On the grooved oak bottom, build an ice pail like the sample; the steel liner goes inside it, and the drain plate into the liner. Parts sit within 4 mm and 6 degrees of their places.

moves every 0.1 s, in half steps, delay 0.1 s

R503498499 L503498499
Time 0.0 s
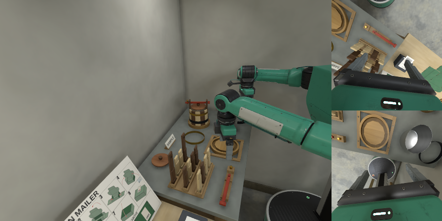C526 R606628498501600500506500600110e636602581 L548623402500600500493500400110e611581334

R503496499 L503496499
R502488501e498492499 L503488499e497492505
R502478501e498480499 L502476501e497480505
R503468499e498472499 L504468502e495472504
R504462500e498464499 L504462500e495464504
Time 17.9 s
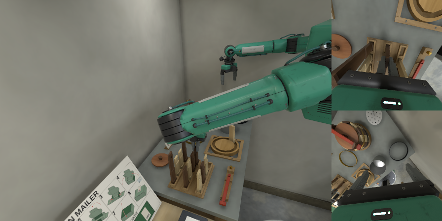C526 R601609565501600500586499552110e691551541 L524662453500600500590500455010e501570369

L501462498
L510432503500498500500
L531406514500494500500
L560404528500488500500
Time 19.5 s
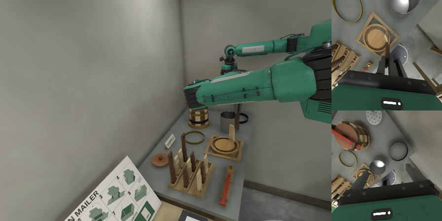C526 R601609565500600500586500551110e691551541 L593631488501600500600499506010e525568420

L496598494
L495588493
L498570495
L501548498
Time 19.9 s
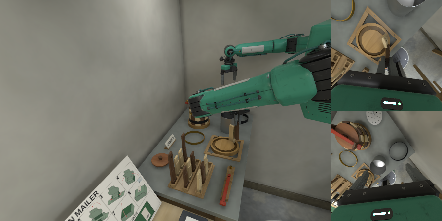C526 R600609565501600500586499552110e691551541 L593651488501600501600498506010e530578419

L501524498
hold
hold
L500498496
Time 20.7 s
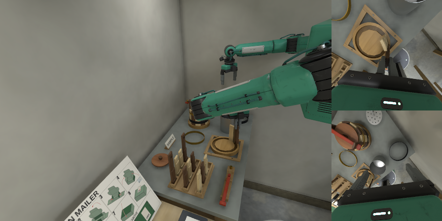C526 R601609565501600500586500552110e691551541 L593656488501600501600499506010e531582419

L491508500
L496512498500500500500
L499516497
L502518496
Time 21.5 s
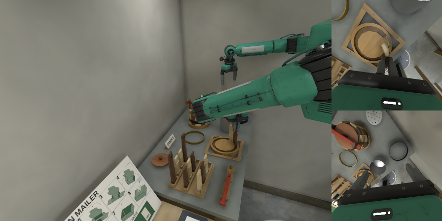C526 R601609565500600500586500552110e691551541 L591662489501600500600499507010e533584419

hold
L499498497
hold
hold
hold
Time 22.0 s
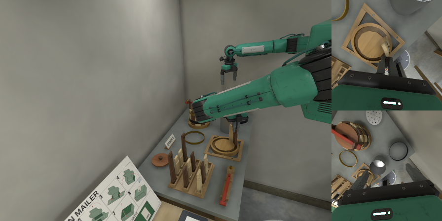C526 R601609565501600500586500551110e691551541 L591662489502600500600498507010e533584419

L502498496500500500524
hold
L499498497
hold
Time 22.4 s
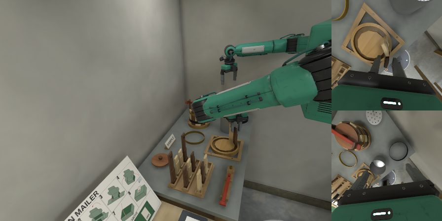C526 R601609565501600500586500552110e691551541 L592662489502600500600498507034e533584419

hold
L500482496
L500458496
L482440478500506500500
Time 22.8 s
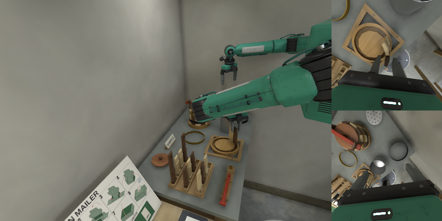C526 R601609565501600500586500551110e691551541 L591659489502600500600498507034e532583419

L457432453500512500500
L432450431500516500500
L417478415500520500500
L412496408500524500500
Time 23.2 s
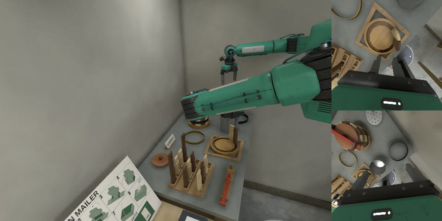C526 R601609565500600500586500552110e691551541 L580647478501600500600499497034e521576411

L413500411500524500500
L413502411500524500500
L415502412500524500500
L414500409499522502500e458464398
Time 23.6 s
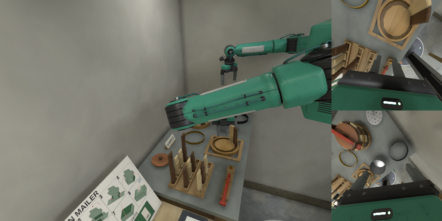C526 R601609565501600500586500551110e691551541 L561648459501600501598499478034e506571389

L412500408499522502500
L415500412498522499500
L416502414498522499500
L438510437500516500500
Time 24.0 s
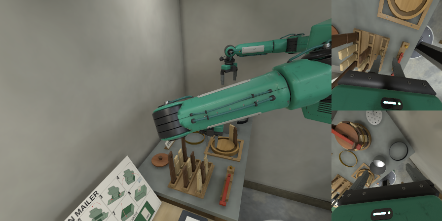C526 R601609565501600500586500551110e691551541 L541648439501600501592500461034e499563364

L468522466500510500500
L489520486
L497508496
hold
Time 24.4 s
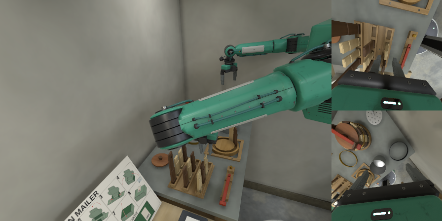C526 R600609565501600500586499551110e691551541 L534652432501600501589499455034e498561353

hold
L502498496
hold
L503500499
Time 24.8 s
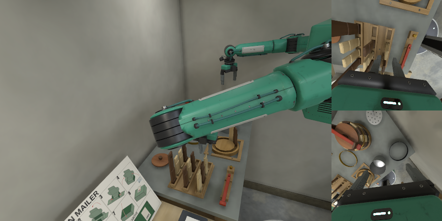C526 R600609565501600500586499552110e691551541 L534652432501600500590500455034e498561353

L503514499
L501534498
L499544497e503516515
L501542498502500501466
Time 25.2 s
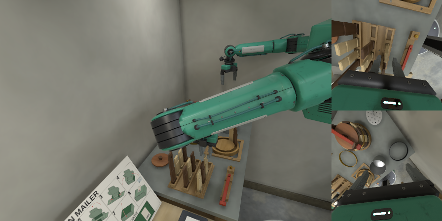C526 R601609565501600500586499551110e691551541 L534657432501600500590499455034e498563354

L501528498
L501510498500500500500
hold
hold
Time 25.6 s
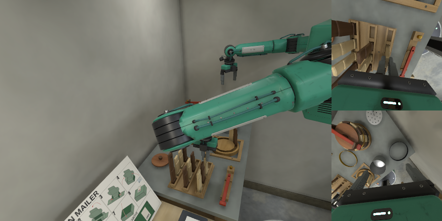C526 R600609565501600500586499551110e691551541 L534662432501600501590500456010e499566355

L501480498
L501456498
L507428508500492500500
L516408522500480500500
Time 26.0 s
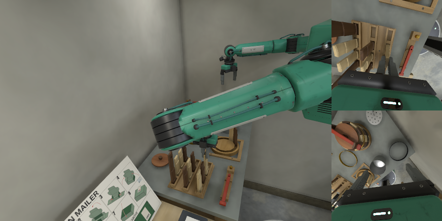C526 R600609565501600500586499551110e691551541 L534656433500600501590500456010e498564354

L530426551500456500500
L547466580500432500500e508512590
L556498598500420500500
L557508603500416500500
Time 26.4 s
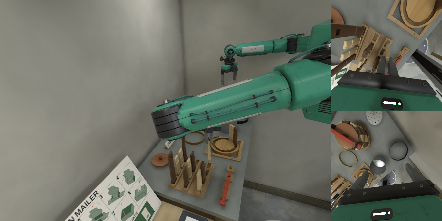C526 R601609565501600500586499551110e691551541 L542644446501600501600499494010e498562364

L557512599500416500500
L556512596502416501500
L556512596502416501500
L556512596502416501500
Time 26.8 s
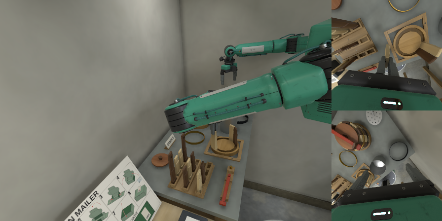C526 R601609565501600500586499552110e691551541 L554647469501600500583499556010e506572387

L556512596502416501500
L556512598500416500500
L554512597500418500500
L554514593502418501500
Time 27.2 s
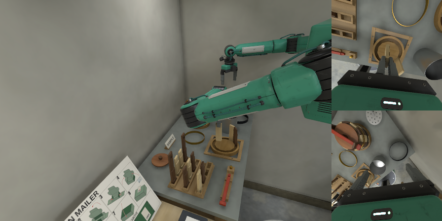C526 R601609565501600500586499551110e691551541 L567650491501600500532500595010e521581407

L538520566504440502500
L519528532502468501500
L505522512502486501500
L499508502
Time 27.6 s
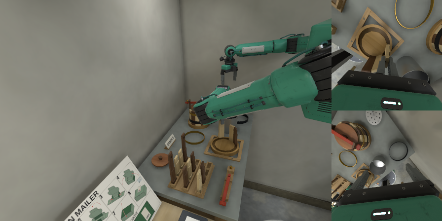C526 R601609565500600500586500551110e691551541 L574655504501600500494500600010e535586419

hold
L500500496501500498500
L502498496
L501498498500500500500
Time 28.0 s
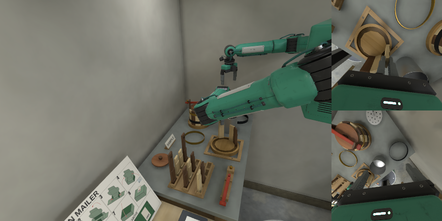C526 R601609565501600500586499552110e691551541 L574656504501600501494499600010e535587419

hold
hold
hold
L500500496501498503500
L500506496
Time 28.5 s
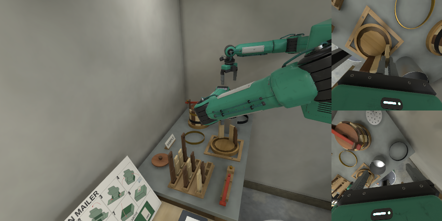C526 R601609565501600500586500551110e691551541 L574656505501600501493499600010e536587419

L501512498500500500500
L501514498
L501516498
L500516496
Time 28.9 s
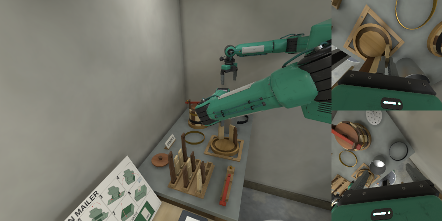C526 R601609565501600500586500552110e691551541 L574659505500600501493499600010e537588420

L500512496
L499506497
hold
L499500497
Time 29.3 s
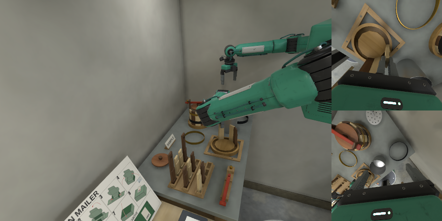C526 R601609565501600500586500551110e691551541 L574662505500600501493500600010e538589419

hold
L499500497500500500524
hold
hold
hold
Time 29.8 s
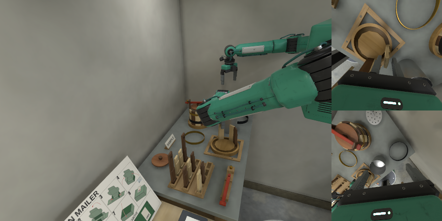C526 R601609565501600500586500551110e691551541 L574662505500600500493500600034e538589420

hold
L498478495502502501500
L494452490502506501500
L466436469500528500500e451462482
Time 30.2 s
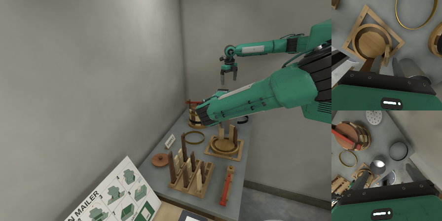C526 R601609565500600500586500552110e691551541 L574659504500600501494499600034e537588419

L434436444498556499500
L409444427500574500500
L399458417500584500500
L396464413498586499500
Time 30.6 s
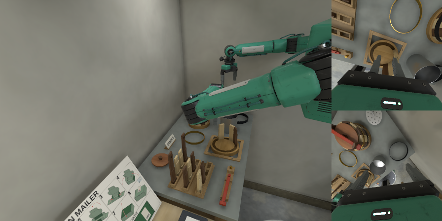C526 R601609565501600500586500552110e691551541 L558646492500600502538499592034e522579410

L400466415498586499500
L400466418498586499500
L399466417498588499500
L400472415500588500500
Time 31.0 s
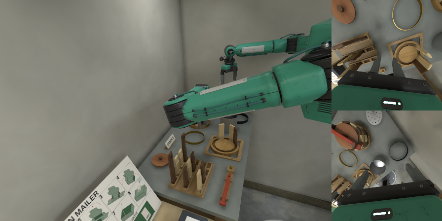C526 R601609565501600500586500551110e691551541 L536639474500600501587499549034e506568389

L398478414500588500500
L396488413500588500500
L398500414498588499500
L420530432499570502500e492488444
